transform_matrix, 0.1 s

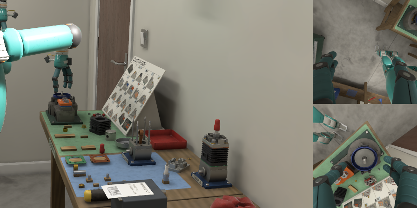R 463 107 130, 3 1 -100, 82 57 3, 88, tips 0 -53 145, 12 52 147, -12 52 147. L 308 407 303, 0 0 -100, 0 -100 0, 126, tips 0 75 145, 12 -74 147, -12 -74 147. Base. Camera -516 -1712 544, 63 75 -22, 77 -63 6
right matrix: -0.566 0.824 0.028 0.463 0.825 0.566 0.005 0.107 -0.012 0.026 -1.000 0.130; gripper: 0.088; thumb: 0.000 -0.053 0.145; index: 0.012 0.052 0.147; middle: -0.012 0.052 0.147
left matrix: 1.000 0.000 0.000 0.308 0.000 -1.000 0.001 0.407 0.000 -0.001 -1.000 0.303; gripper: 0.126; thumb: 0.000 0.075 0.145; index: 0.012 -0.074 0.147; middle: -0.012 -0.074 0.147
base: 0.000 0.000 0.000

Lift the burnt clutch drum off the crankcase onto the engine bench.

right matrix: -0.567 0.823 0.029 0.463 0.824 0.567 0.006 0.107 -0.011 0.027 -1.000 0.126
